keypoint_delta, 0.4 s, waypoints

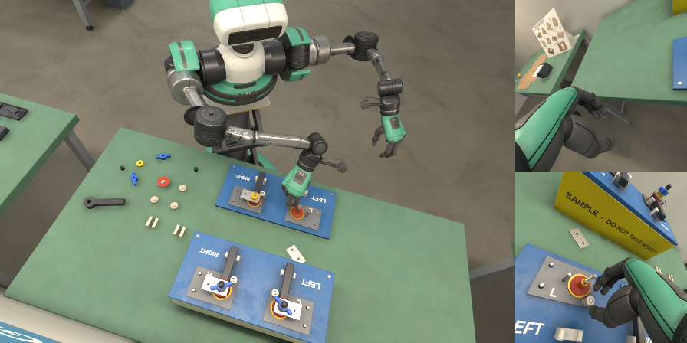R 206 918 463, 2 100 3, -51 4 -86, 23, tips 15 25 125, 24 62 126, 6 64 125, -10 41 57, -22 41 52. L 511 839 637, -1 100 -1, -41 1 91, 36, tips 15 -21 125, 24 -72 125, 6 -72 125, -10 -40 66, -21 -39 59. Base. Camera 990, 7 85 52, 100 -8 0

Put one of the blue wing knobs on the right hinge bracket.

R503442505497502495491498485t500500500i500507500m500503500r500500507l500499505 L500500500502500495498500503t500500500i501500500m500501500r500500499l500500500 B500500501
